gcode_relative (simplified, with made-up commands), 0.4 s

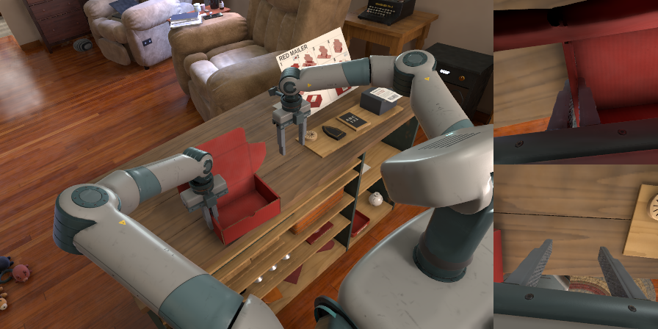R 694 -240 109, 0 0 -100, 0 -100 0, 78. L 612 147 48, 0 0 -100, 0 -100 0, 9. Base. Camera -35 338 863, 66 -35 -66, -54 -83 -10

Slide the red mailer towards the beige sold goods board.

T1 G91 G1 X-0.4 Y2.4 Z0.9 A-0.2 B0.0 C0.0 S78.1
T2 G91 G1 X-0.4 Y2.2 Z-0.1 A-0.2 B0.0 C0.0 S0.0
M100 (base) 4.1 -17.4 0.4
